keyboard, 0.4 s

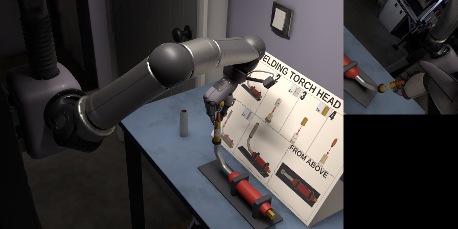R 114 720 980, 0 100 0, -88 0 -48, 2, tips 7 28 104, 13 48 105, 5 38 53, -8 36 47. Base. Camera 894, 0 58 81, 100 1 0

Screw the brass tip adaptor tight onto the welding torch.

> e27 x2 thumb -2 0 0 index 0 -1 -1
